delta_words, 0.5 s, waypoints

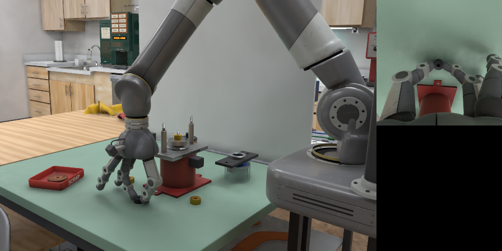R -127 391 939, 0 100 0, -80 0 60, 19, tips 0 -24 176, 30 113 166, 0 18 177, -30 107 171. Camera 415, 0 22 98, 100 -1 0

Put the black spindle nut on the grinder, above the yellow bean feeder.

R up 34 away 2 ccw 6 close 15t500509497i500485509m500487496r500501499
